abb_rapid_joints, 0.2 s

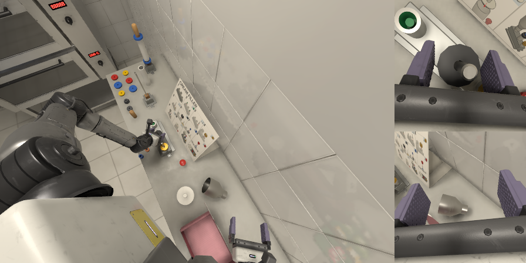R joints -46 -6 6 140 59 -49 115, 251 -155 394, 77 54 -35, 57 -82 0, 94. L joints 5 60 -78 92 -37 -48 -51, 268 439 126, 65 21 -73, 30 -95 0, 64. Torso joints 677. Base. Head 45 69. Camera 200 39 1011, 26 26 -93, 71 -71 0
T_ROB_R: MoveAbsJ [-45.9,-6.0,6.3,140.1,59.0,-49.0,114.6], vmax, fine, tool0;
T_ROB_R: g_MoveTo 94.0;
T_ROB_L: MoveAbsJ [4.7,60.1,-77.9,91.7,-37.4,-48.2,-50.6], vmax, fine, tool0;
T_ROB_L: g_MoveTo 63.8;
Set_torso [677.3];
Set_base [0.0,0.0,0.0];
Set_head [44.9,68.7];

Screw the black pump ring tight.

T_ROB_R: MoveAbsJ [-45.9,-6.1,6.2,140.0,59.0,-49.0,114.6], vmax, fine, tool0;
T_ROB_L: MoveAbsJ [4.6,60.1,-77.7,91.7,-37.0,-48.3,-50.6], vmax, fine, tool0;
T_ROB_L: g_MoveTo 50.8;
Set_head [44.8,68.7];
